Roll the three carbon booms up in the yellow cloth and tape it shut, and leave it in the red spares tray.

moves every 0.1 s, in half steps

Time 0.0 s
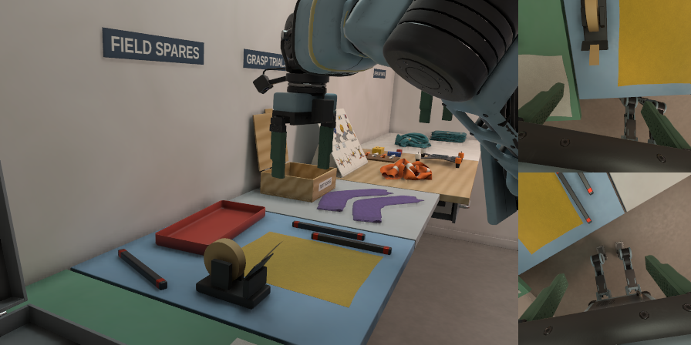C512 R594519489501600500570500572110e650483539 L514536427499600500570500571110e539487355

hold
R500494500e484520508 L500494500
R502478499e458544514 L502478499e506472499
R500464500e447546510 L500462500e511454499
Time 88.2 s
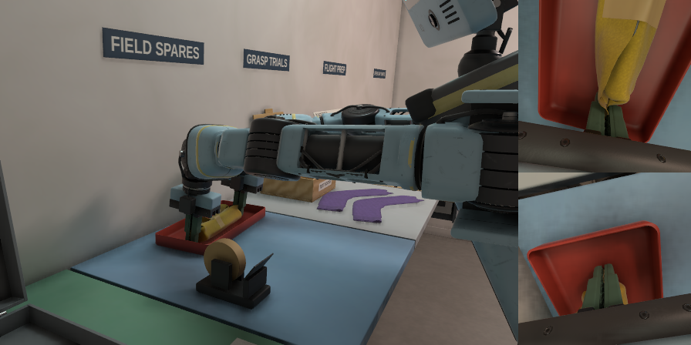C512 R482596548490599504591511459002e563527533 L456595493490599504591511461003e502528426

hold
R500498500500498500522 L498498501500500500521
R500494500500498500540 L498494501500500500540
R500492500500500500540 L500492500500500500540
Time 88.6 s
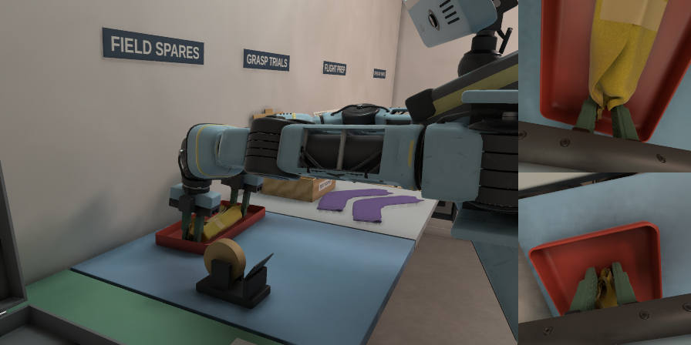C512 R482595548490599504591511460030e563526533 L456594493490599504591511460027e502528427

R500492500500500500537 L500490500500500500540
R500482500 L502480499
R502466499 L504466498
R505442497 L505444497e488458484
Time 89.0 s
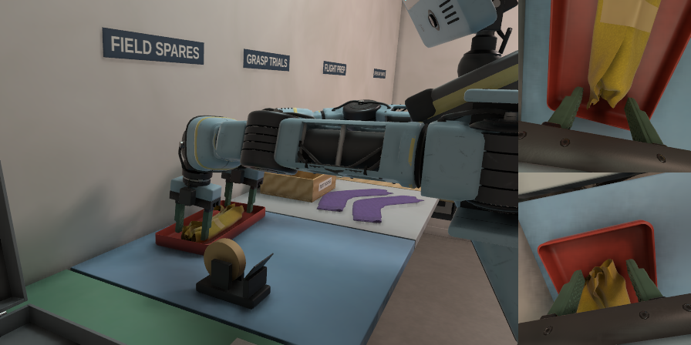C512 R483590547490599504591511460060e564524534 L457589493490599504591511460060e501525425

R507432496 L507432496e488450486
R505452497 L505452497
R502482499 L502484499
hold
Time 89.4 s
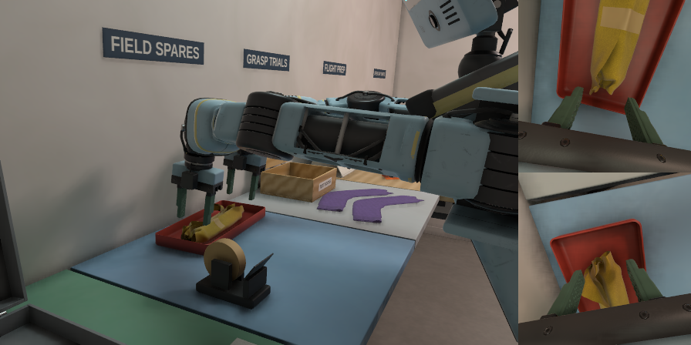C512 R484582547490599504591511460060e566518537 L458581492490599504591511460060e500518423

hold
R490504498501500502520 L521468492
R483508497503500505537 L544438481
R478516491504500507500 L563442469
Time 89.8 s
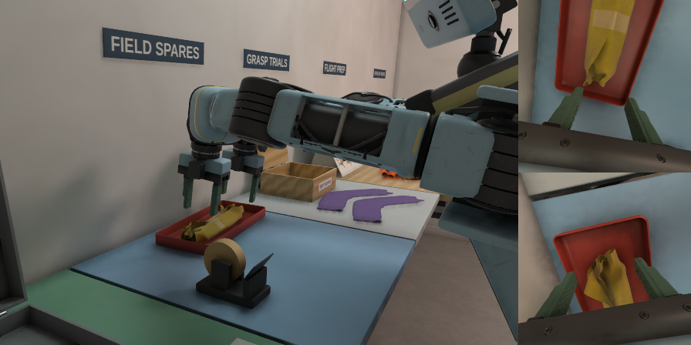C512 R481583547488599505591514460089e565519536 L464573490490599505591511461060e497512418

R477522489504500507500 L578466464
R475530481503500505500 L586478462e483454444
R475532472 L590478460e491450451
R481530467 L591480458
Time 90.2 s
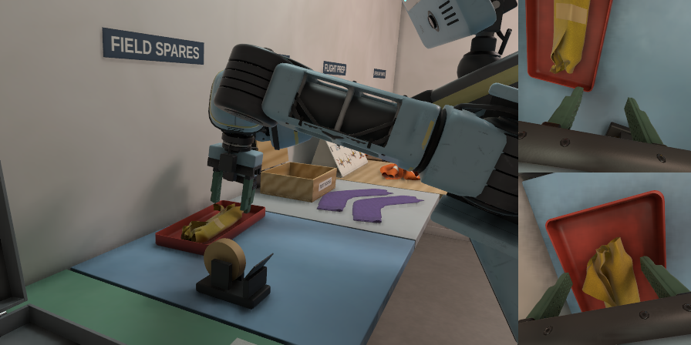C512 R476590542485599507590517460097e561523531 L482568482489599505591511461060e493502405

R487522469500500500484 L589480458
R498508479 L557486474
R511500486500500500471 L523496489
R515490495
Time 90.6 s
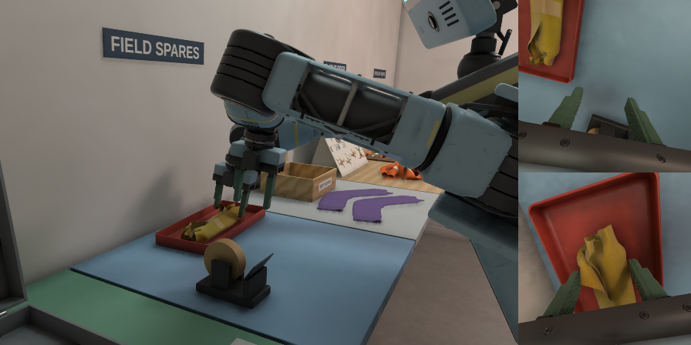C512 R477591537485599507590517460065e561524530 L492565477490599505591511461060e492498399

R517488494499500498483
R518488491497500495500e507482510
R516492492497500495495
R511500495498500496500
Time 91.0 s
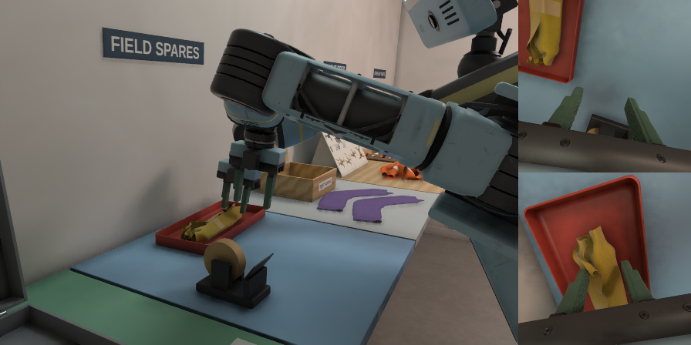C512 R480589536487599506591514460046e563520534 L492566477490599504591511461060e492497399

R508510498498500496500
R505496497498500496500
R507474496
R511446495
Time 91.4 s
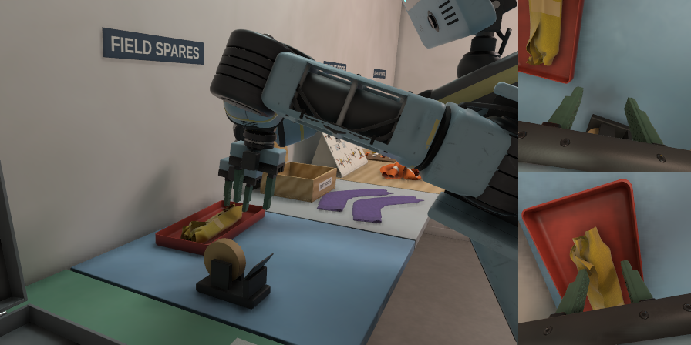C512 R482586535489599505591512460046e564519534 L492566477490599504591511461060e492498400

R514434493
R511450495
hold
hold
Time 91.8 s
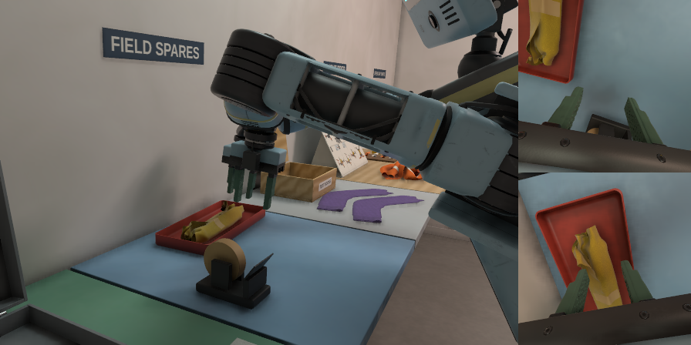C512 R484578534489599505591512460046e566513537 L492566477490599504591511461060e492498400

hold
hold
R535486489500500500514
R570474479
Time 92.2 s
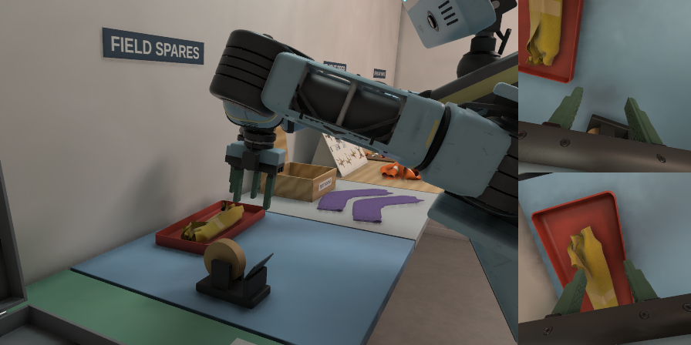C512 R488576533489599505591512460060e568511539 L492566477490599504591511461060e492498400

R589466476
R594466474e572452551
R598464472e573452544
R598466472
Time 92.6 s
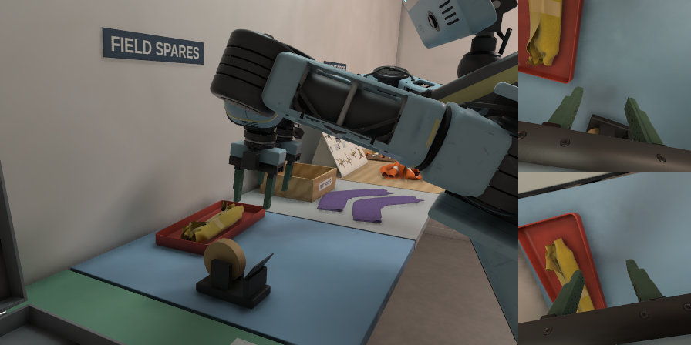C512 R509569528489599505591512460060e584501551 L492566477490599504591511461060e492498400

R571476481
R531488491
L498500501
hold
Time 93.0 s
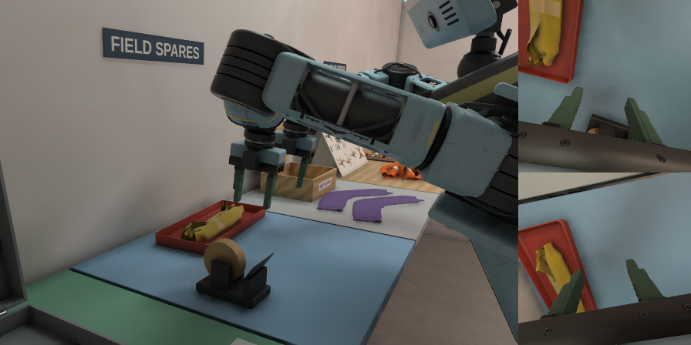C512 R515566526489599505591512460060e591498555 L492566477490599504591511461060e492498400

hold
hold
hold
hold
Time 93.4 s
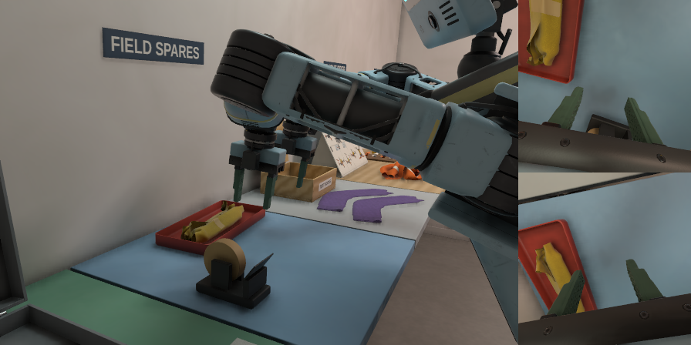C512 R515566526490599505591511460060e591498555 L492565477490599504591511461060e492498400

hold
hold
hold
hold
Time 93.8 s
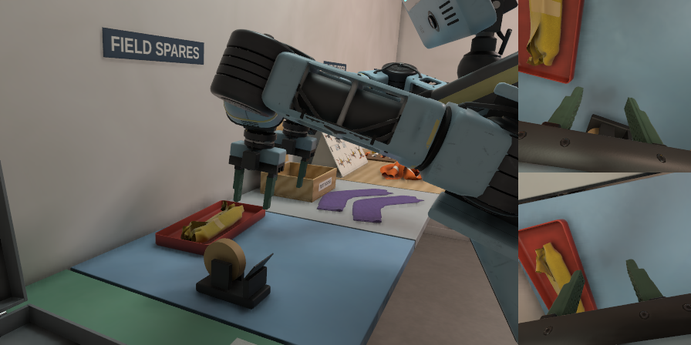C512 R515566526490599505591511460060e590498555 L492565477490599504591511461060e492498400

done
